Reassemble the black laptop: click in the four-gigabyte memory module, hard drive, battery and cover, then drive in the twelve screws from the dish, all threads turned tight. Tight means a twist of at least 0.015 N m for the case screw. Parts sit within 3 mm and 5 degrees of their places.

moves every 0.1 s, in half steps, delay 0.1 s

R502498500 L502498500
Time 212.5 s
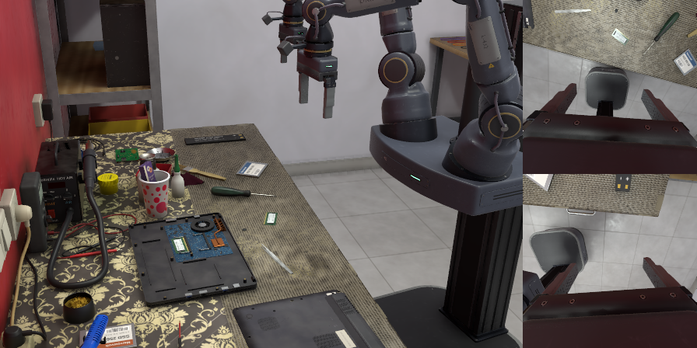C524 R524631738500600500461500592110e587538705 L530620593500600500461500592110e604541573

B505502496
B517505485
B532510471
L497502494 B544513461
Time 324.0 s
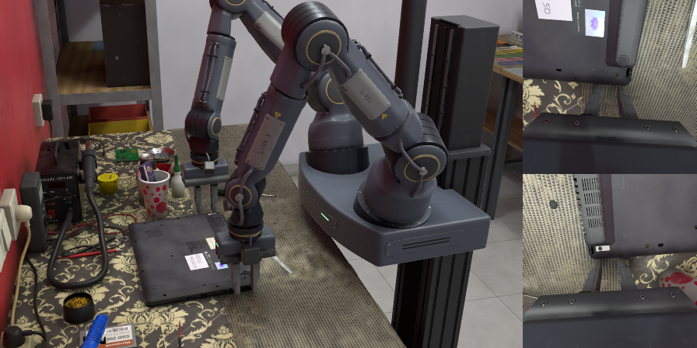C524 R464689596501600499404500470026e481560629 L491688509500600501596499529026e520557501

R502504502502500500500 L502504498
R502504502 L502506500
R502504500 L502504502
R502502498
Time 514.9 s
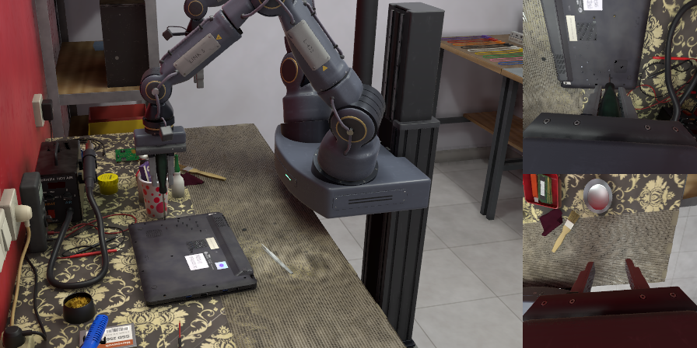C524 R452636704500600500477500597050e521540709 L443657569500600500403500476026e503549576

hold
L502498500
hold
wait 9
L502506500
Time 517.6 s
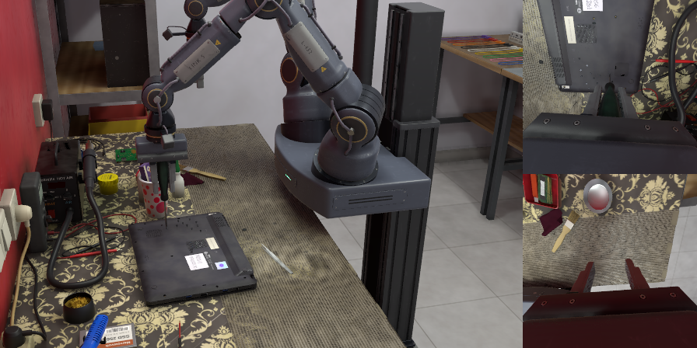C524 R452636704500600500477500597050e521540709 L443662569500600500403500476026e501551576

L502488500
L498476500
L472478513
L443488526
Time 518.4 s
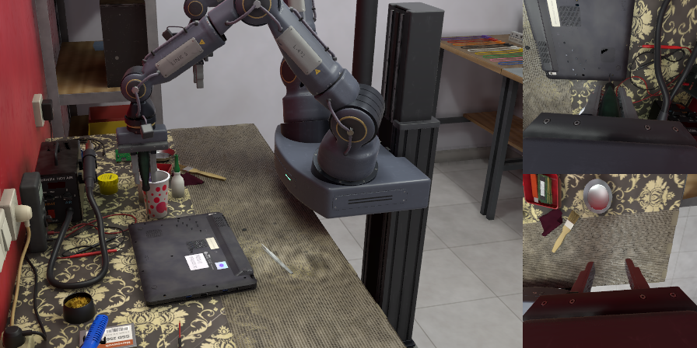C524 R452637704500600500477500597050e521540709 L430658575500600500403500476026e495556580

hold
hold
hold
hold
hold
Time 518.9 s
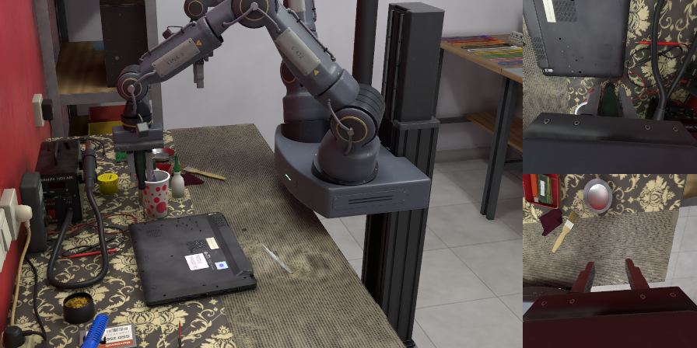C524 R452636704500600500477500597050e521540709 L429658576500600500403500476026e495556580

hold
hold
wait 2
L502506500
L502514500
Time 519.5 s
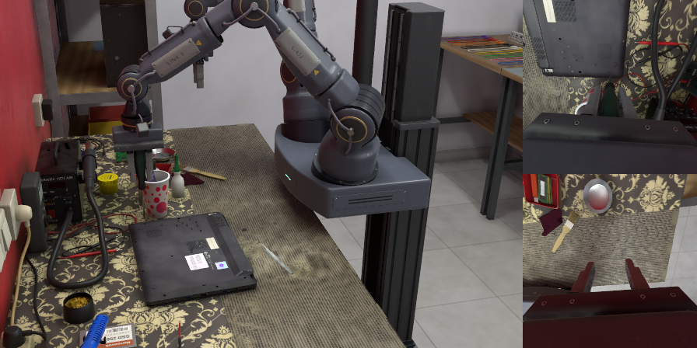C524 R452636704500600500477500597050e521540709 L429658576500600500403500476026e495557580

L502516500
L502512500
L502506500
L502502500
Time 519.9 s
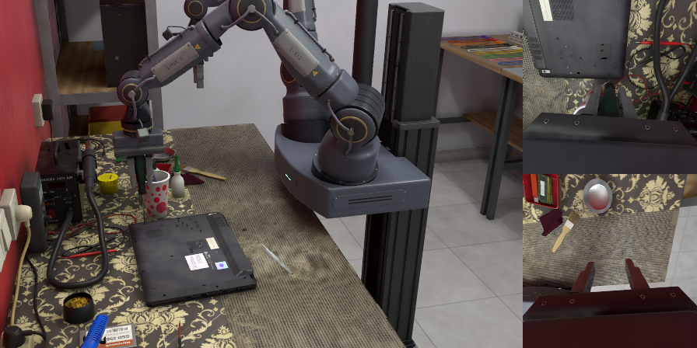C524 R452637704500600500477500597050e521540709 L429661576500600500403500476026e493558580

hold
hold
hold
L502500498
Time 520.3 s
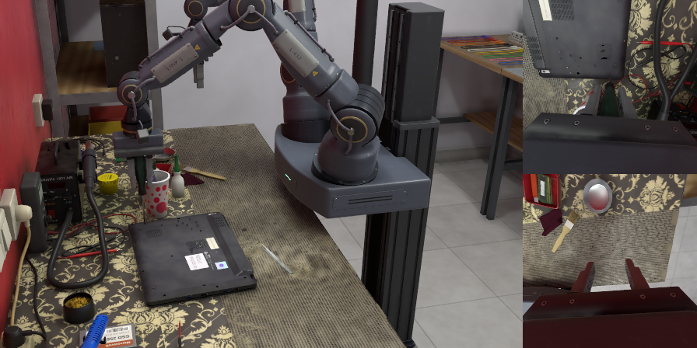C524 R452636704500600500477500597050e521540709 L429661576500600500403500476026e493558580

L502502498
hold
L502502500
L502502500
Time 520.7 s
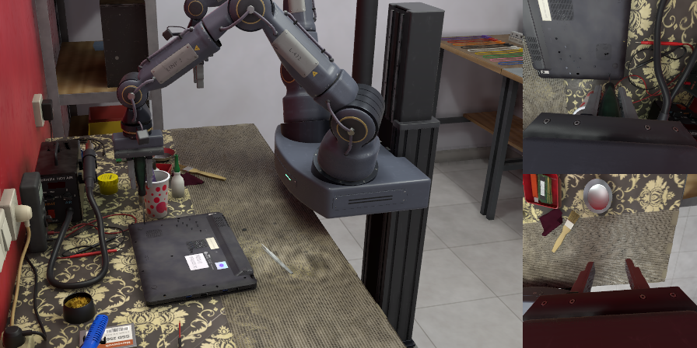C524 R452636704500600500477500597050e521540709 L429662576500600500403500476026e493558580

L504504499
hold
hold
hold
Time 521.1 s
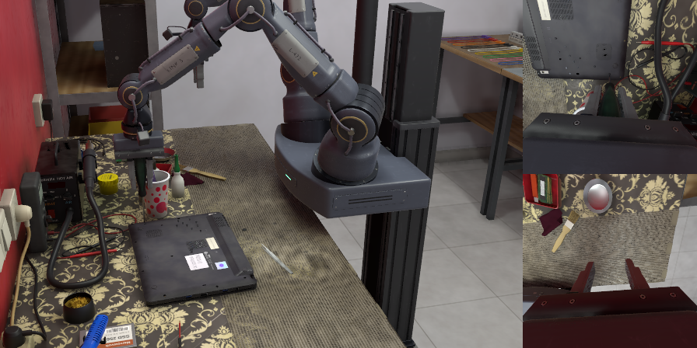C524 R452637704500600500477500597050e521540709 L429662576500600500403500476026e493558580

hold
L502498498
L502496498
hold
L504496499
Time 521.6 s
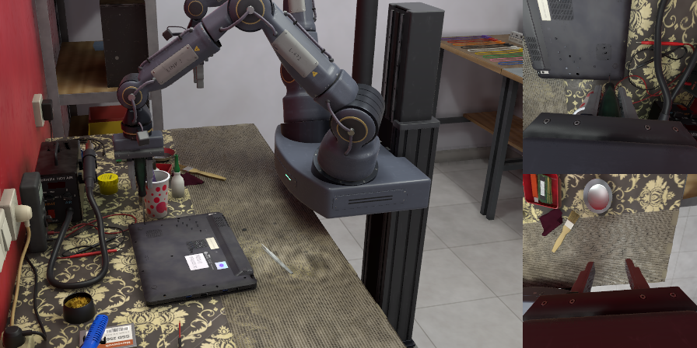C524 R452637704500600500477500597050e521540709 L429662576500600500403500476026e493558580

L504500499
L502502500
hold
hold
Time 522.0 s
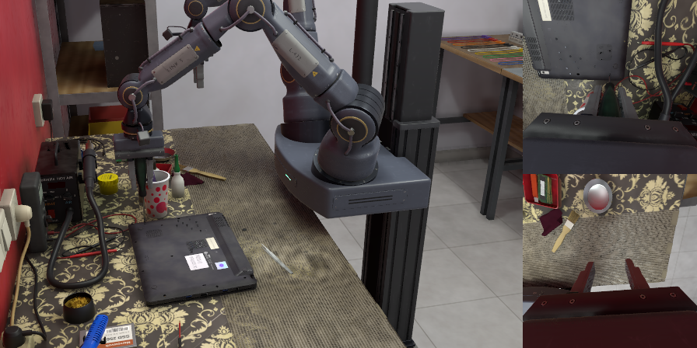C524 R452636704500600500477500597050e521540709 L429662576500600500403500476026e493558580

hold
L502500500
L502502498
hold
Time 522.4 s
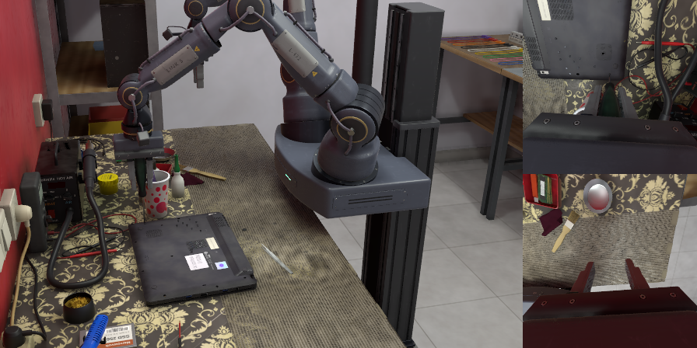C524 R452636704500600500477500597050e521540709 L429663576500600500403500476026e493558580

hold
hold
L502480500
L502462500
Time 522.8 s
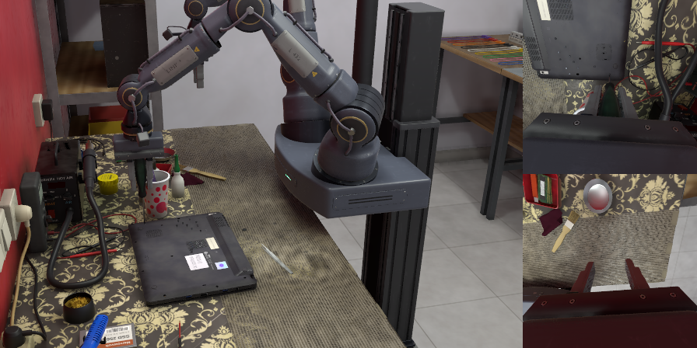C524 R452637704500600500477500597050e521540709 L429662576500600500403500476026e493558580

L502468500
hold
hold
hold
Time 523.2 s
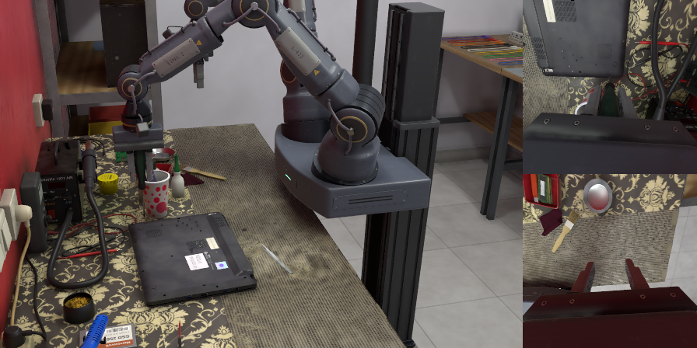C524 R452636704500600500477500597050e521540709 L429658576500600500403500476026e495556580

L535498504
L573498510
L594496515
L598496516
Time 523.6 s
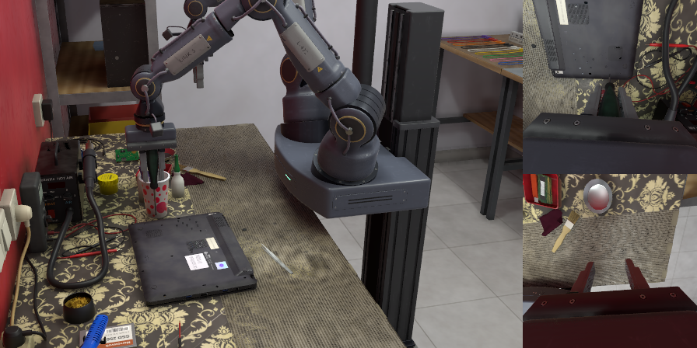C524 R452636704500600500477500597050e521540709 L441658578499600500403499476026e503550580

L587496514
L568498509
L539498506
hold
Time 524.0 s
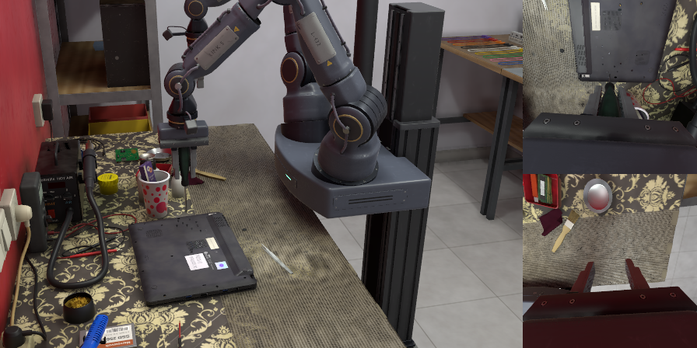C524 R452636704500600500477500597050e521540709 L455657580500600500403500476026e512544580

hold
hold
hold
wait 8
L502506500
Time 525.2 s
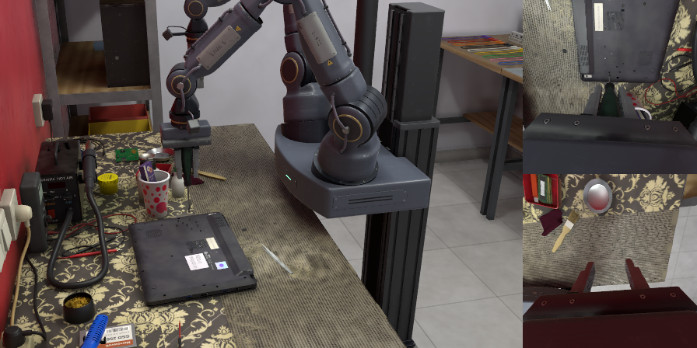C524 R452636704500600500477500597050e521540709 L455657580500600500403500476026e512544580

L502514500
L504516499
L504510499
L502506500
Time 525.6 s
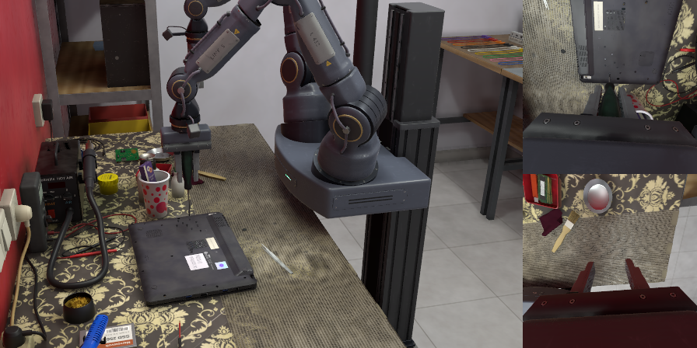C524 R452637704500600500477500597050e521540709 L455660580500600500403500476026e510545580

hold
hold
L502500498
hold
hold
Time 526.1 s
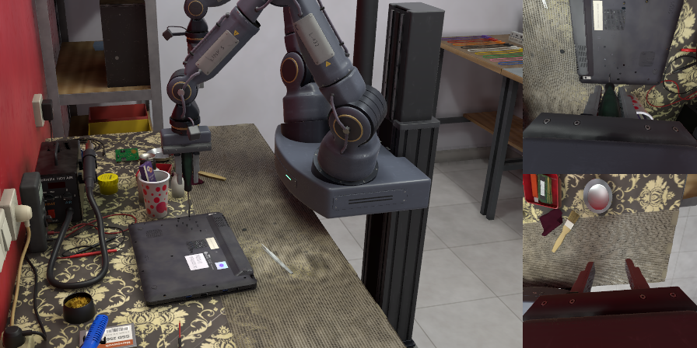C524 R452636704500600500477500597050e521540709 L455661580500600500403500476026e509545580

L502500500
L502502502
hold
L502502500
hold
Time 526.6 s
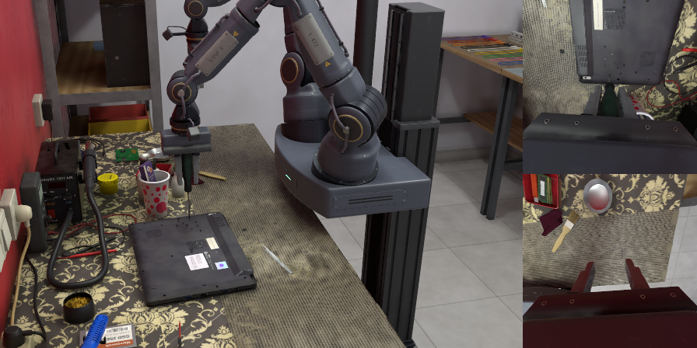C524 R452636704500600500477500597050e521540709 L455661581500600500403500476026e509545581

hold
L504486499
L508476501
L533478515
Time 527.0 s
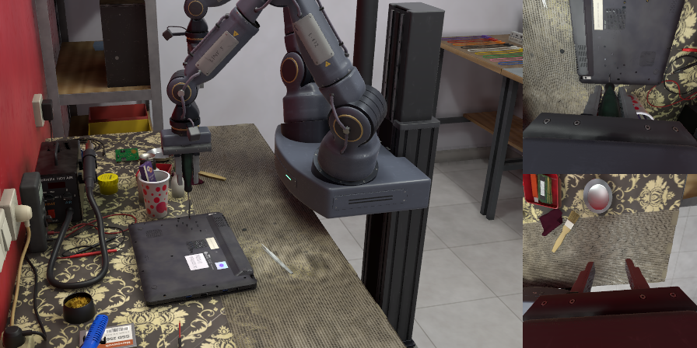C524 R452637704500600500477500597050e521540709 L456660581500600500403500476026e511544580

L560488531
L567494536
L558496531
L535498518
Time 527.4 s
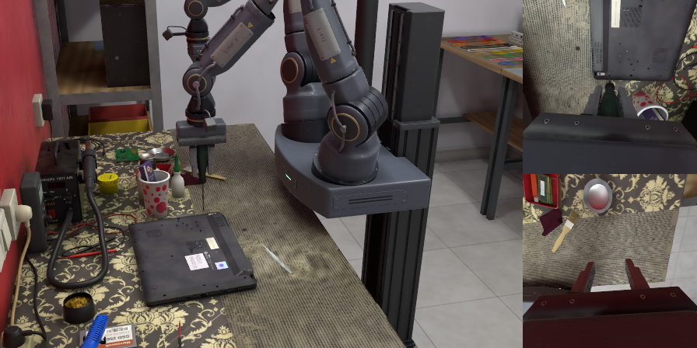C524 R452636704500600500477500597050e521540709 L467658587500600500403500476026e520540582

hold
L502500500
hold
hold
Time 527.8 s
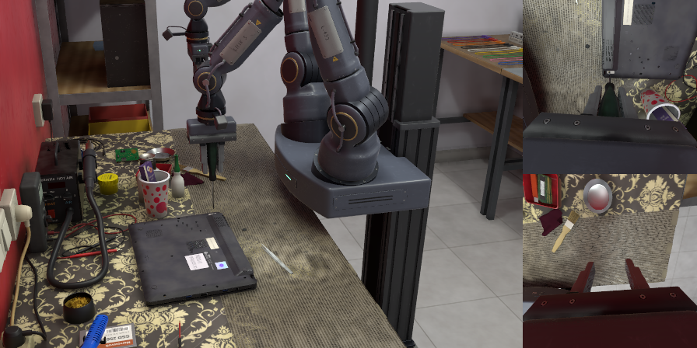C524 R452636704500600500477500597050e521540709 L470658588500600500403500476026e520539582

hold
hold
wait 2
L502506500
L504514499
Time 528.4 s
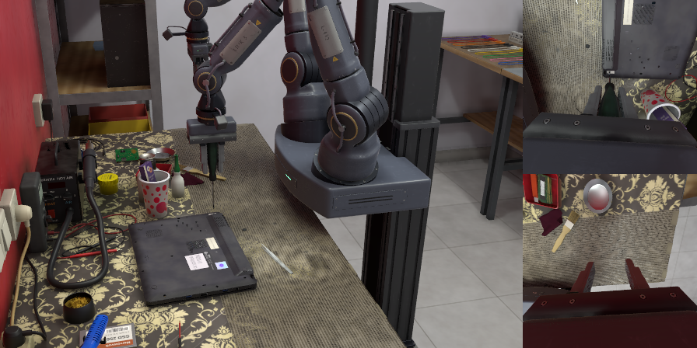C524 R452636704500600500477500597050e521540709 L470658589500600500403500476026e520540583

L504514499
L502510500
L502506498
L502504498
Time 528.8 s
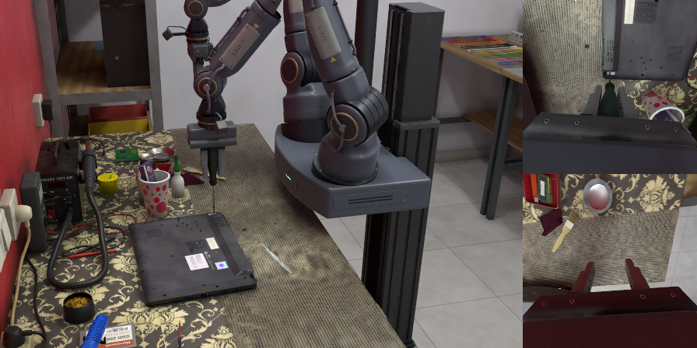C524 R452636704500600500477500597050e521540709 L470661588500600500403500476026e518541583

hold
hold
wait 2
L502500500
L502502500
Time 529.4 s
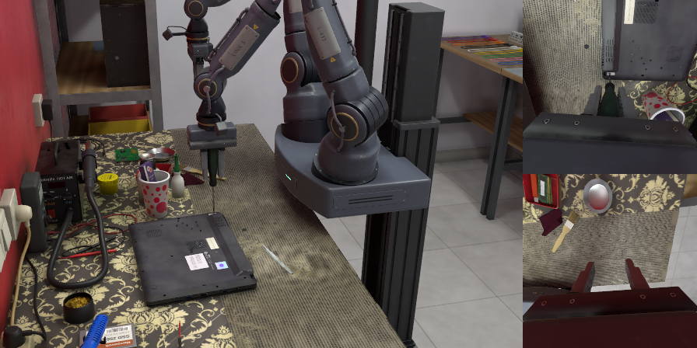C524 R452636704500600500477500597050e521540709 L470661588500600500403500476026e518541583

L502502500
L502502500
L502502500
hold
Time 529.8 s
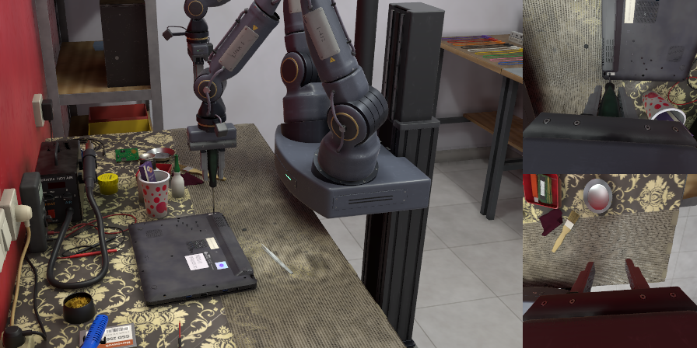C524 R452636704500600500477500597050e521540709 L470662589500600500403500476026e517541584

hold
hold
hold
hold
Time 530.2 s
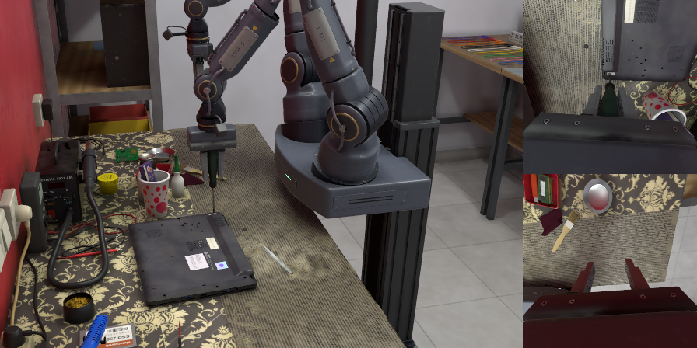C524 R452636704500600500477500597050e521540709 L470662589500600500403500476026e517541584

L502502498
hold
hold
L502500500
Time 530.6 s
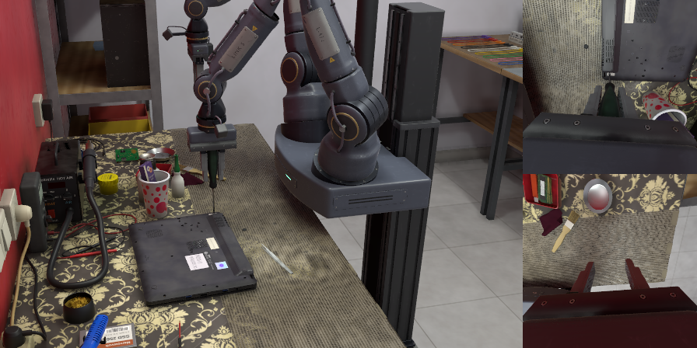C524 R452636704500600500477500597050e521540709 L470662589500600500403500476026e517541584

hold
hold
hold
hold
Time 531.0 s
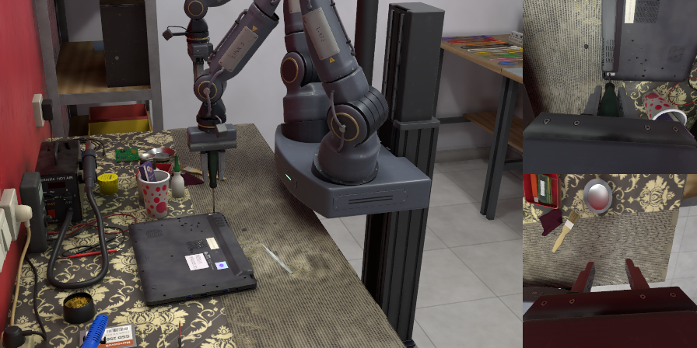C524 R452636704500600500477500597050e521540709 L470662589500600500403500476026e517541584

L502480498
L502464498
L504470499
hold
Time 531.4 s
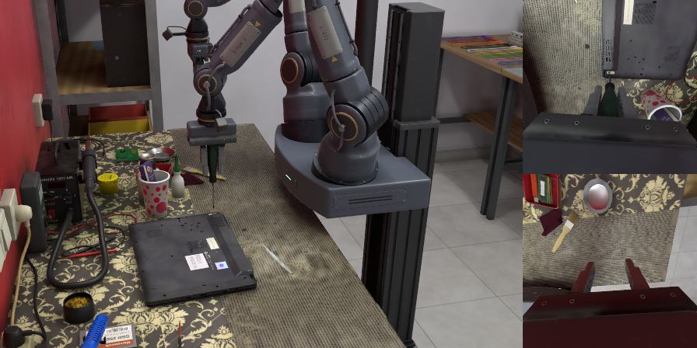C524 R452636704500600500477500597050e521540709 L470657588500600500403500476026e521539582

hold
hold
hold
L475498484
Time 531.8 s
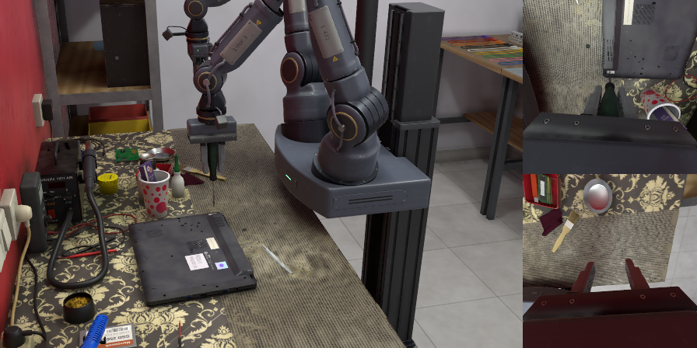C524 R452636704500600500477500597050e521540709 L470657589500600500403500476026e521539582

L446498470
L431500461
L427498461
L436496466
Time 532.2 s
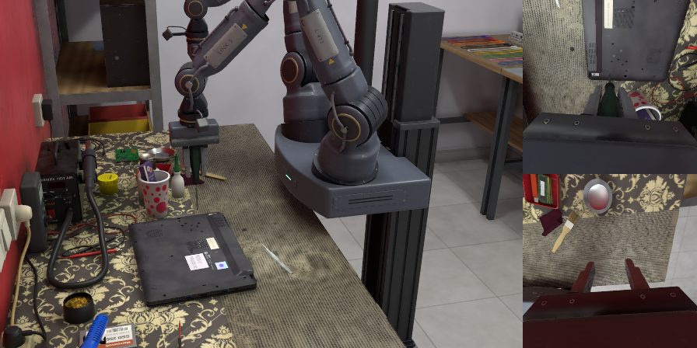C524 R452637704500600500477500597050e521540709 L456657581500600500403500476026e512544581

L451498472
L475498484
L493498495
hold
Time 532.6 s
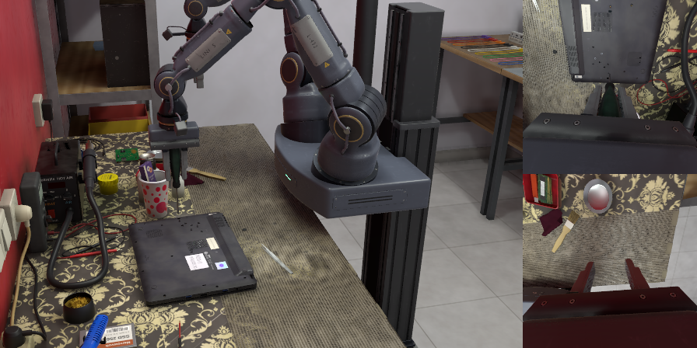C524 R452636704500600500477500597050e521540709 L449657578500600500403500476026e507546580

hold
hold
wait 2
L503506506
L504514510
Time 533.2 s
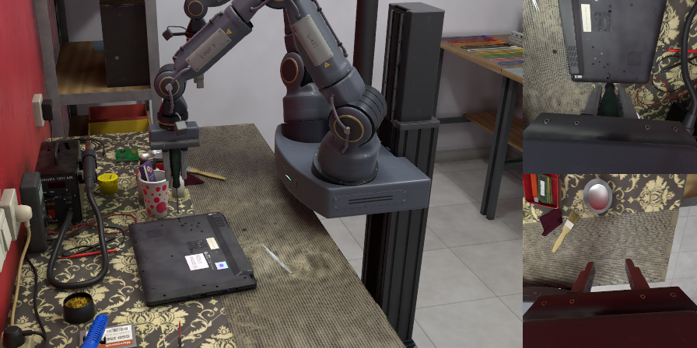C524 R452636704500600500477500597050e521540709 L449658578500600500403500476026e507546580

L503516508
L505510503
L504506499
hold
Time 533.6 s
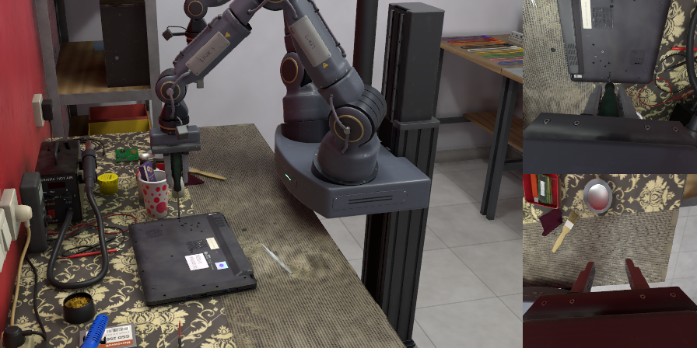C524 R452636704500600500477500597050e521540709 L449661579500600500403500476026e506547581

hold
hold
L502500500
L502504500
L502504498
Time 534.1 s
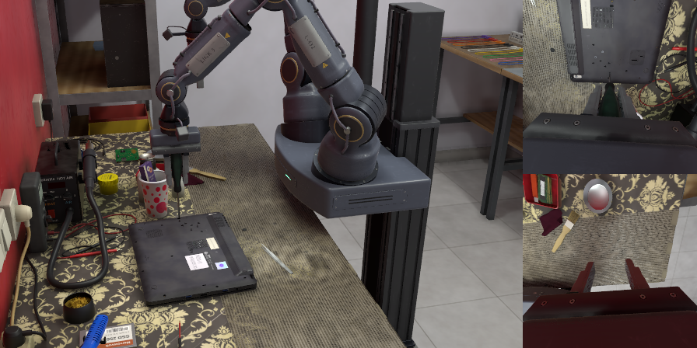C524 R452636704500600500477500597050e521540709 L449661579500600500403500476026e505548581

L502502498
hold
L502500500
hold
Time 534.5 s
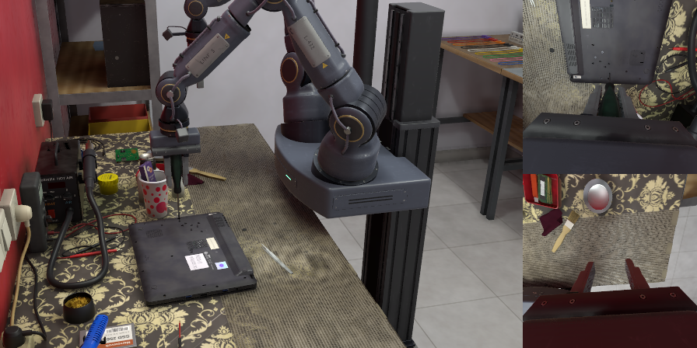C524 R452636704500600500477500597050e521540709 L449662579500600500403500476026e505548581

hold
hold
L502488500
L496478499
L467482495
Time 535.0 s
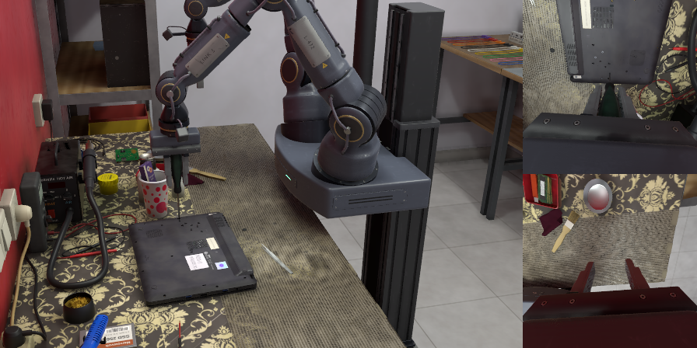C524 R452637704500600500477500597050e521540709 L449660579500600500403500476026e506547581

L434492491
L409496489
L403496488
L415496490
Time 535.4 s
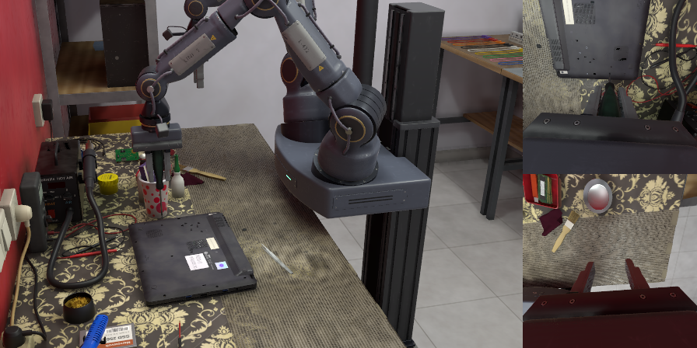C524 R452637704500600500477500597050e521540709 L433658578501600500403500476026e495556581

L434496491
L461496494
hold
hold
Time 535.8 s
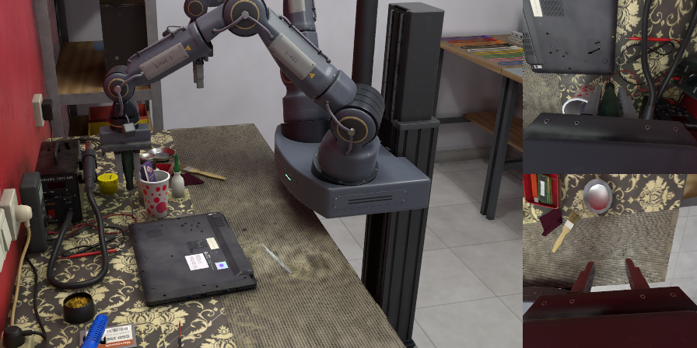C524 R452637704500600500477500597050e521540709 L421658576500600500403500476026e490561581

hold
hold
hold
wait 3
L502506500
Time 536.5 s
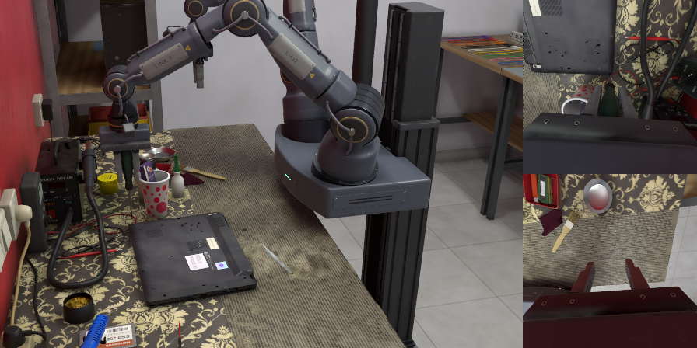C524 R452636704500600500477500597050e521540709 L421658576500600500403500476026e490561581

L502514500
L502516498
L502512498
hold
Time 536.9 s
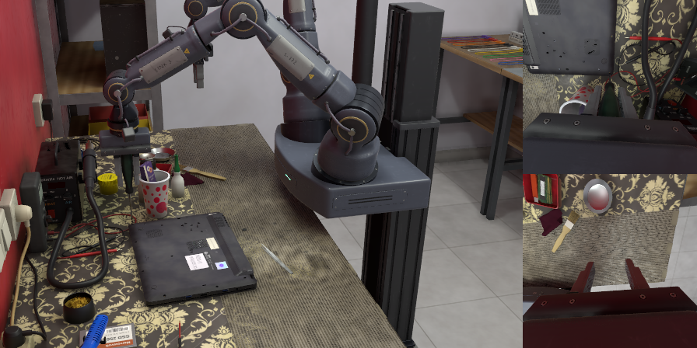C524 R452637704500600500477500597050e521540709 L421661576500600500403500476026e489562581

L504502499
hold
hold
hold
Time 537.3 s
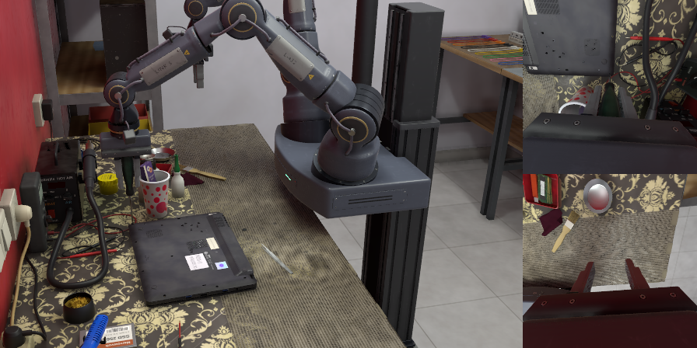C524 R452636704500600500477500597050e521540709 L421662576500600500403500476026e489563581

L500500498
hold
L502502500
hold
L502502500
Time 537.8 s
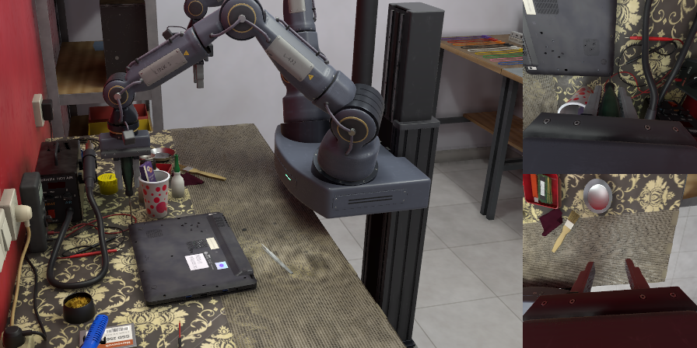C524 R452636704500600500477500597050e521540709 L421662576500600500403500476026e488563581

L502502498
hold
hold
L502498500
